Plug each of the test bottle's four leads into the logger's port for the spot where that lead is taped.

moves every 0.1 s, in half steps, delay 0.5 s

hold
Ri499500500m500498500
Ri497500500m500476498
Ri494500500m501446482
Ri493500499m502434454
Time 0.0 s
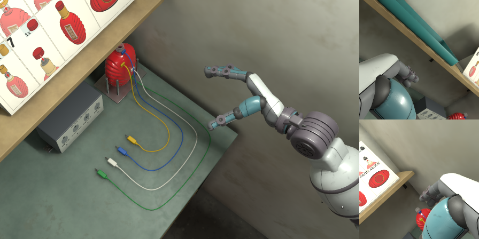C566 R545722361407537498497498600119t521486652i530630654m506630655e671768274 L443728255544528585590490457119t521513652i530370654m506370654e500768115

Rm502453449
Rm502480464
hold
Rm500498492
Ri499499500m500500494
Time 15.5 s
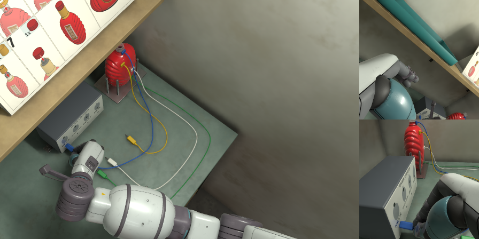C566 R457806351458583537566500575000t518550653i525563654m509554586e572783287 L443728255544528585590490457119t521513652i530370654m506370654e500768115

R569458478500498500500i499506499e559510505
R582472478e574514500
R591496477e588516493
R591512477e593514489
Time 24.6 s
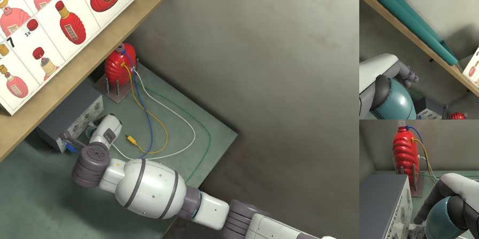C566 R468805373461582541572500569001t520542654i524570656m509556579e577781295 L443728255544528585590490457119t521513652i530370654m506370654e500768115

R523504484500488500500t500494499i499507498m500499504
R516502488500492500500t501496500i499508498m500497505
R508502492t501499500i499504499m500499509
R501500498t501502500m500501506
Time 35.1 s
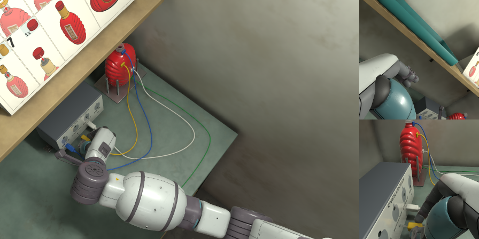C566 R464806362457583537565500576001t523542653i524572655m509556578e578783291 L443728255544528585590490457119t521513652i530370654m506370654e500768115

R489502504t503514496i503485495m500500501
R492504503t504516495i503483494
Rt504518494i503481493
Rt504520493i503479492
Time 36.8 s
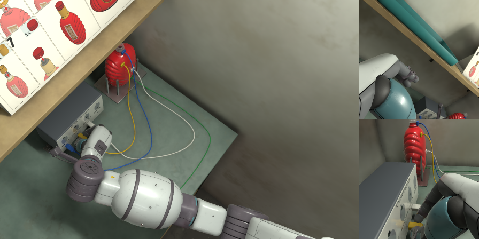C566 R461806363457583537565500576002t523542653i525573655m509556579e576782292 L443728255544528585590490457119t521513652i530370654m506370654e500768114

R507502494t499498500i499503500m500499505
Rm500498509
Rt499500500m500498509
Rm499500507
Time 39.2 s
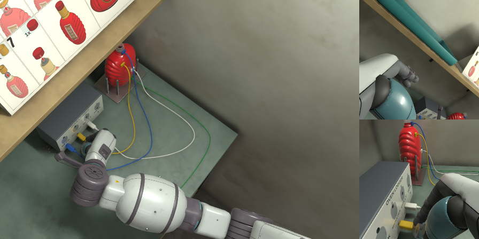C566 R464806360458583537566500576000t518549653i525566655m508554587e578783290 L443727255544528585590490457119t521513652i530370654m506370654e500768115

R501500498t503496500i500502499m500500502
R507490494t503488501i499511500m500500505
R514476489t501486501i498514499m500500506
R524458476i498513500
R535450461t500495500i499506500
R543458443e537512486
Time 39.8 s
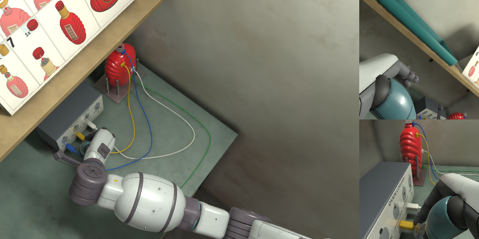C566 R464806360458583537565500576000t519550652i525566656m508554587e578783291 L443728255544528585590490457119t521513652i530370654m506370654e500768114

R547472429500498500500e545514478
R548494421e551518468
R548512421e552518462
R543532427501500498500
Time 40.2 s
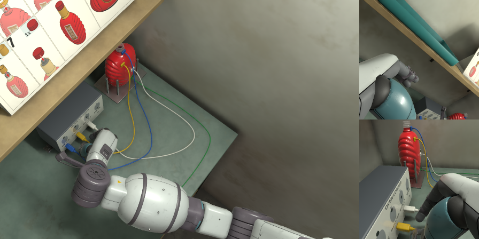C566 R467800357457582537565500576011t521536653i523580655m508554593e582784290 L442728255544528585590490457119t521513652i530370654m506370654e500768114

R534538443
R524542460
R516538479
R509522491
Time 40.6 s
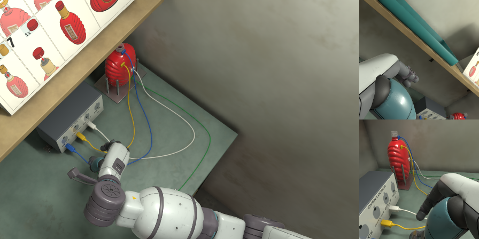C566 R477795342456582536564500577012t521536653i523581655m508554593e592787284 L443728255544528585590490457119t521513652i530370654m506370654e500768114

R503508497
hold
hold
R485508504
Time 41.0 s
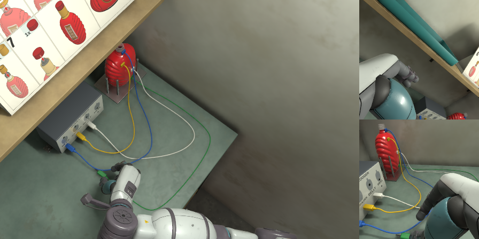C566 R484803331457582537564500577012t521536653i523581655m508554593e600789277 L443728255544528585590490457119t521513652i530370654m506370654e500768114

R473518507e479498508
R477526507
R489528504
R488522512
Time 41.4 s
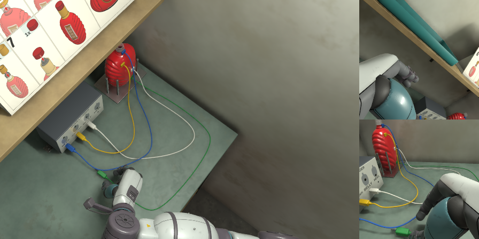C566 R485805330457582537564500577012t521536653i523581655m508554593e600789277 L443728255544528585590490457119t521513652i530370654m506370654e500768114

R483512523
R485508519
R494510508
R500508500
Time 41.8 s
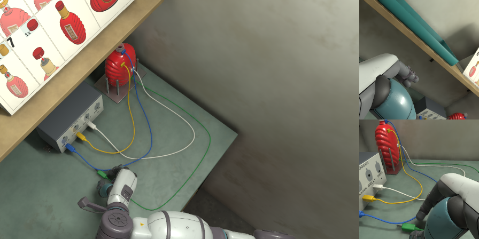C566 R480810332457583537564499576012t521536653i523581655m508554593e597789278 L442728256544528585590490457119t521513652i530370654m506370654e500768115

hold
Rt498499500
hold
Rt498501500i500498500
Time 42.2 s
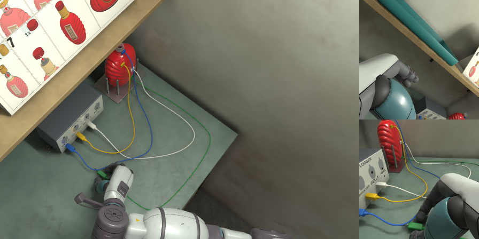C566 R478812335457582537564500577011t522536653i523581655m508554593e595789278 L443728255544528585590490457119t521513652i530370654m506370654e500768115

Rt498504500i500495500
Ri501494500
Ri501494500
Rt498505500i501494500
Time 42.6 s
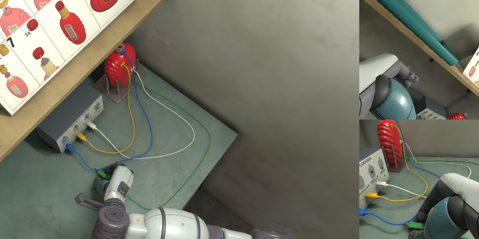C566 R478812335456582537564500577011t523536653i523581655m508554593e595789278 L443728255544528585590490457119t521513652i530370654m506370654e500768114

Ri500494500
Rt498506500i500494500
R501506503t498504499i500499499
Rt499511497i502490497m500500498
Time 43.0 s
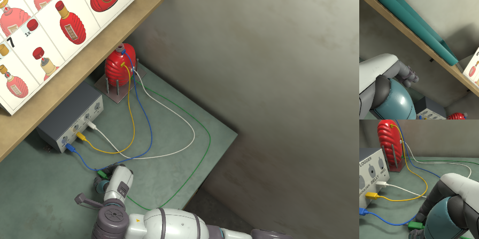C566 R478812335456582536564500577007t523537653i524575655m508554593e595789278 L443728255544528585590490457119t521513652i530370654m506370654e500768114

Rt499520494i503481494m500499496
Rt500526491i504475490
Rm500500496
Rm500500496
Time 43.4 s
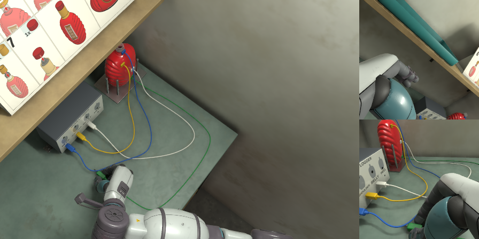C566 R478812335456582536564500577003t523539654i524571656m508554593e595789278 L443728255544528585590490457119t521513652i530370654m506370654e500768115

Rm500500496
Rm500500496
hold
Rm501500496
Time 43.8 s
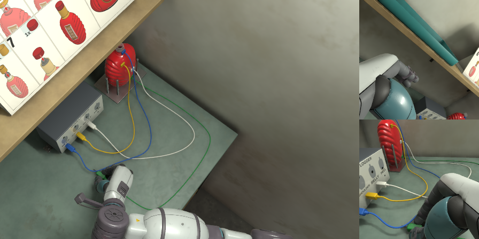C566 R478812335456582536564500577000t523540654i525568655m508553589e595789278 L443728255544528585590490457119t521513652i530370654m506370654e500768115

R504504502
R514500493m500501497
R526492485
R537472481e532500501
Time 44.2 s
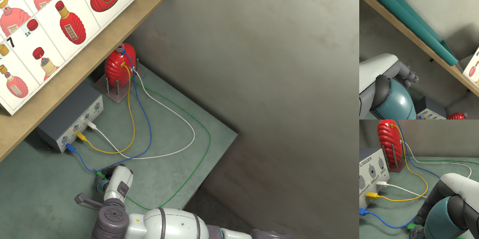C566 R478812335456582536564500577000t523541654i525569655m508554584e595789278 L443728255544528585590490457119t521513652i530370654m506370654e500768114

R542450490t502522493i504479492m500501498e533498510
R534438526t502519494i503482493e521494527
R523438565t503521493i503480492e507488543
R511450597t503523492i502477490e495484555
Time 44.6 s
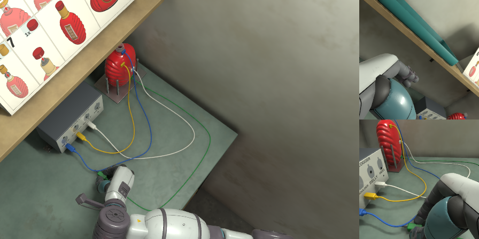C566 R480811334457582536564500577000t522541654i525569655m509555580e597789277 L443728256544528585590490457119t521513652i530370654m506370654e500768115

R504468609t503517495i502483494e492482558
R500496612498502499500t502512497i501488496e492482553
R494506611t503515496i503486495e487482549
R487522604t503517495i502483494e483482543
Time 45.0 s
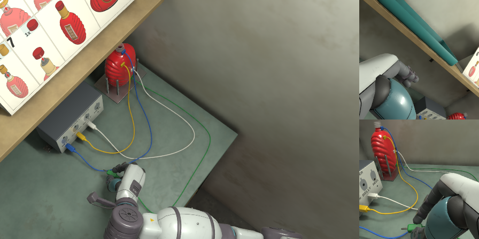C566 R487800338457582537564500577001t520541653i526569655m509556578e602788282 L443728255544527585590490457119t521513652i530370654m506370654e500768114

R483536591t503519494i503481493e482486536
R478536573t503522493i503479492e478488525
R477536551t503524492i504477490e477490516
R480526530t504525492i504476490
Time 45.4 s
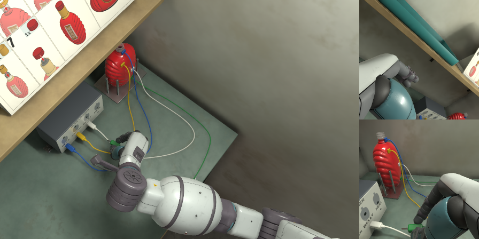C566 R487796361457583536565500576001t520541653i525570656m509556578e599784294 L443727256544528585590490457119t521513652i530370654m506370654e500768115

R484516517
R490508507
Rt504519495i503483494
Rt504512497i502489497
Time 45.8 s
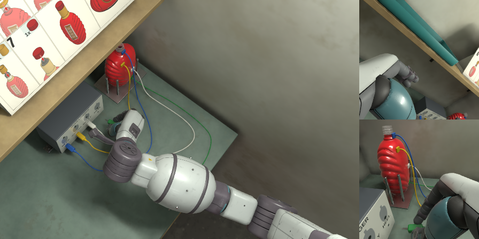C566 R483804377457583536565500576000t520541653i526569655m509556578e595782300 L443728256544528585590490457119t521513652i530370654m506370654e500768115

Ri502488496
R501500498502502501500
R498500495502512501500
R496502494503522503500
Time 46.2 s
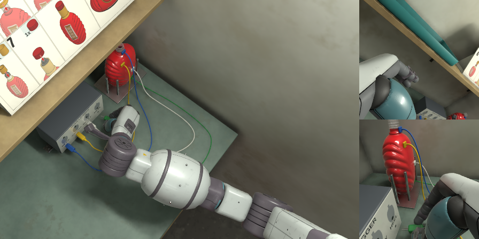C566 R480806379457583536565500576001t519541654i525569655m509556578e593781300 L443728255544528585590490457119t521513652i530370654m506370654e500768114

R494500493503526503500t502514496i502487495
R496502494503526503500t502513496i502488496
R497500497502518501500t502515496i502486495
Rt502513497i502488496
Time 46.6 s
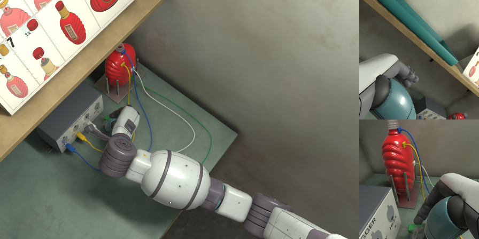C566 R481806379458582538567500574002t520541654i525569656m509556578e592781299 L443728256544528585590490457119t521513652i530370654m506370654e500768115

hold
hold
R491498505
R484498511
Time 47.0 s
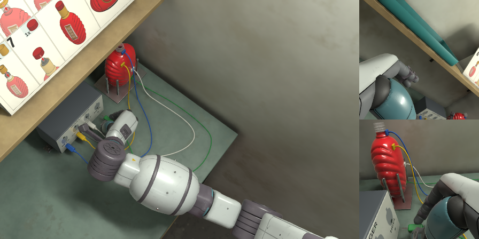C566 R480806378463580546579501562001t519541654i525570656m509556578e584782295 L443728255544528585590490457119t521513652i530370654m506370654e500768115

R484498511e488494512
R490502509
R492500508
R490498507
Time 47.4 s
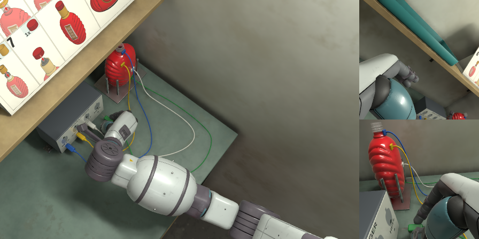C566 R480806379463580547579500561001t519541654i525570656m509556578e583782295 L443728255544528585590490457119t521513652i530370654m506370654e500768115

R493500506
R493502506
R490500507t503514496i502485495
R490500507t504517495i502483494
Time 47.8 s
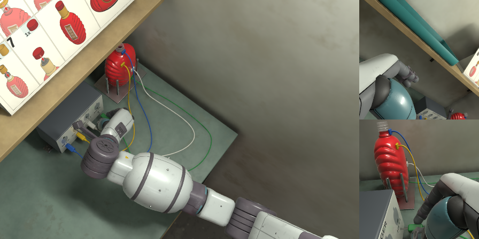C566 R477806381463580547579500561001t519541654i525570656m509556578e580781297 L443728256544528585590490457119t521513652i530370654m506370654e500768115

R493502506t505519494i503481493
Rt505520493i504478491
Rt505522492i504476490
Rt505523492i502475489
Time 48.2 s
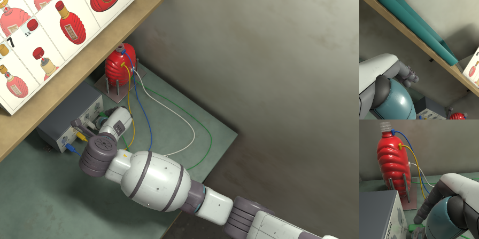C566 R476805382463581547579500561001t518542654i525570656m509556578e579780297 L443728255544528585590490457119t521513652i530370654m506370654e500768115

Rt504517495i501481493
R497500501t502505499i497493498
R503502497t502499500i494504501
R507504494t502499500i497503500
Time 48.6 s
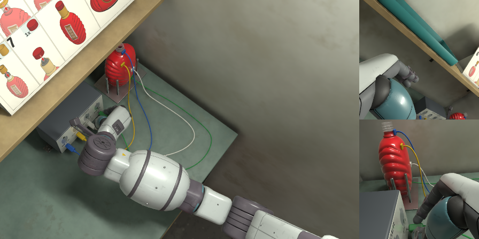C566 R476806382464581547579500561000t518543653i528569656m509556578e578780297 L443728255544528585590490457119t521513652i530370654m506370654e500768115

R508502493t501498500i499503500
R515504487i499503500
R519504482t500497500i499504500
R519504482t501496500i498508499m500499504
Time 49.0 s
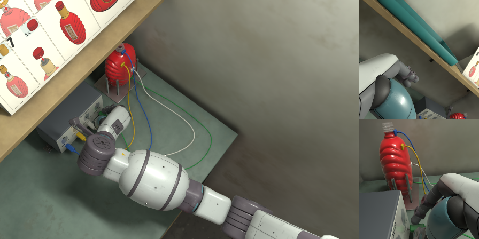C566 R475805382463580547579500561000t517543653i529568656m509556578e578780297 L443728255544528585590490457119t521513652i530370654m506370654e500768115

R515500487t502498500i498507499m500500507
Rt503500500i497503499m500501509
R503502497m500500508
Ri498498500m500499506
